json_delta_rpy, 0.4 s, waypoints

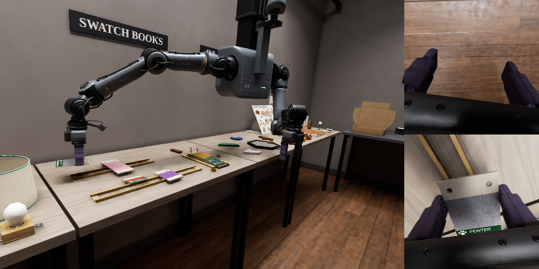R 15 -883 82, 1 -1 -100, 100 -5 1, 75. L 389 -45 102, 0 0 -100, 0 100 0, 94. Base. Camera 971 -950 382, -81 55 -20, 55 83 6

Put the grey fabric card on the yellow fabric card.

{"right": {"position": {"x": 0.1, "y": 1.3, "z": 110.1}, "rotation": {"roll": 0.4, "pitch": 0.0, "yaw": 0.0}, "grip": 0.68}, "left": {"position": {"x": 0.2, "y": 0.4, "z": 93.7}}}
